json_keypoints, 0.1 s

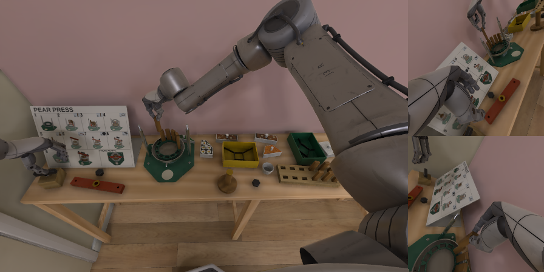R 729 31 1087, 5 4 -100, 75 66 6, 0, tips 17 38 133, 18 59 135, 7 49 68, -11 46 60. L 607 402 1057, 0 0 -100, -72 70 0, 48, tips 13 -18 134, 24 -83 136, 6 -83 135, -11 -84 131. Base. Head -15 48. Camera 133 -17 1598, 64 -18 -75, -26 -97 0
{"right": {"points": [723.0, 26.7, 1206.5, 721.8, 24.6, 1086.1, 736.8, 37.7, 1087.4], "thumb": [16.6, 38.3, 133.4], "index": [18.1, 59.5, 134.8], "middle": [7.1, 48.6, 67.8], "ring": [-10.8, 46.3, 60.1]}, "left": {"points": [606.9, 402.5, 1176.9, 581.9, 426.1, 1056.9, 631.1, 378.6, 1056.8], "thumb": [13.3, -18.4, 134.0], "index": [24.5, -82.8, 135.7], "middle": [6.3, -83.1, 135.0], "ring": [-11.2, -83.8, 131.3]}, "base": [0.0, 0.0, 0.000], "head": [-0.263, 0.839]}

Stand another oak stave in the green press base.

{"right": {"points": [726.1, 42.5, 1166.5, 724.7, 40.6, 1046.1, 739.1, 54.4, 1047.4], "thumb": [20.6, 70.3, 119.2], "index": [23.5, 29.2, 118.4], "middle": [7.1, 47.7, 68.1], "ring": [-10.7, 46.0, 60.4]}, "left": {"points": [607.0, 402.0, 1176.8, 582.0, 425.8, 1056.9, 631.2, 378.2, 1056.8], "thumb": [13.4, -18.0, 133.6], "middle": [6.3, -83.3, 135.0], "ring": [-11.3, -84.4, 131.3]}, "base": [-0.2, -0.1, 0.000], "head": [-0.260, 0.838]}
